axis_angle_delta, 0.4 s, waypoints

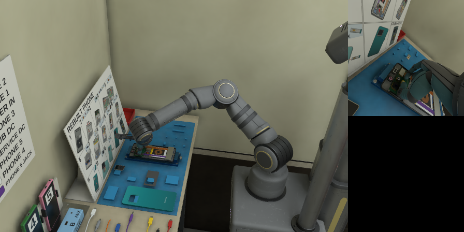R 533 -51 28, 12 0 -99, -8 -100 -1, 4, tips 15 27 89, 16 51 92, 6 37 54. Base. Camera 265 979 928, 12 -81 -57, -99 -16 3

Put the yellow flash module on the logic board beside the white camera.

position: 0.1 0.4 0.8; rotation: 0.97 -0.14 0.19 1.2; gripper: 1.2; thumb: 0.0 -0.7 0.2; index: 0.0 0.0 0.0; middle: 0.0 0.0 0.0
base: 0.0 0.0 0.0
